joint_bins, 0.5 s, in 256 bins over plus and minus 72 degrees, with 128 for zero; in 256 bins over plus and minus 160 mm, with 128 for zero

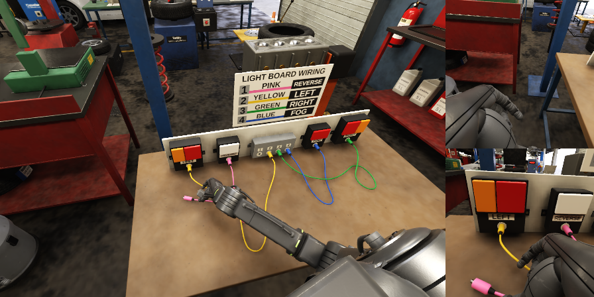R joints 5 25 -27 100 -4 -49 88, 529 -159 54, 36 48 -80, 80 -59 1, 26, tips 12 13 104, 13 66 105, 6 36 62, -8 34 56, -18 33 50. L joints -18 57 13 109 82 -59 28, 421 342 171, -10 -64 -76, -96 -13 24, 26, tips 12 -12 104, 13 -66 106, 5 -36 62, -8 -34 55, -18 -33 50. Torso joints 801. Base. Head -27 45. Camera 125 -36 694, 63 -32 -70, -46 -89 0

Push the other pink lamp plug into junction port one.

129 120 127 120 120 130 131 58 128 132 128 128 124 128 128 128 128 128 128 128 128 128 128 128 128 128 128 128 128 128 84 128 128 128 128 128 128 128 128 128 128 128 128 128 128 128 128 128 128 128 128 128
